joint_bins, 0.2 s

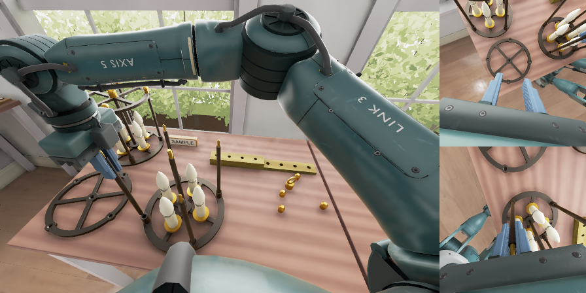R joints 113 -15 -97 69 -65 87 11, 384 162 251, 1 -1 -100, 94 -33 1, 11. L joints 126 74 -102 81 -65 97 -43, 457 433 355, 23 -36 -91, -83 -56 1, 37. Torso joints 381. Base. Camera 112 -17 517, 74 -16 -66, -21 -98 0

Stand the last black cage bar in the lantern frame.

125 131 126 133 127 124 130 14 128 128 128 128 128 128 128 86 128 128 128 128
